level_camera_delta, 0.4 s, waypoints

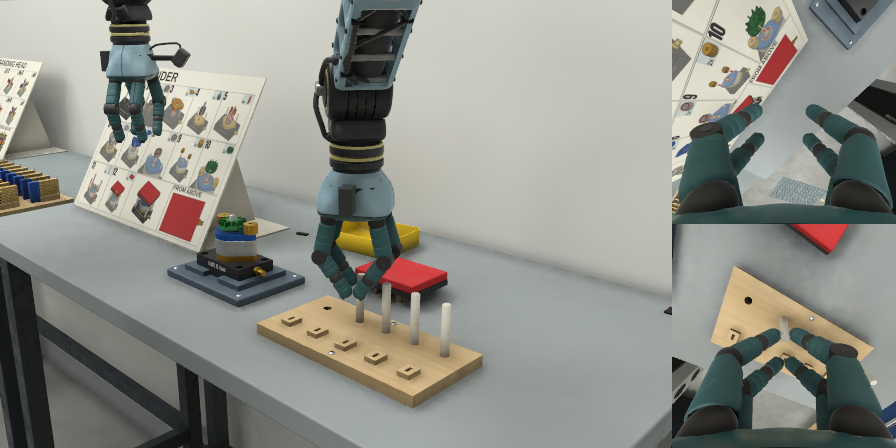R 22 305 770, 0 100 0, 96 0 -26, 8, tips 18 -11 131, 19 13 132, -19 8 131, -19 -8 131. L -315 188 1131, 0 100 0, -13 0 -99, 44, tips 19 30 131, 19 -30 131, -19 -31 131, -19 30 131. Base. Camera 1258, 0 29 96, 100 1 0

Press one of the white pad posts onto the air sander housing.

R500500500500500500492t500511495i500483493m500486493r500514493 L500500500500500500499t500499500i500500500m500500500r500500500 B500500500
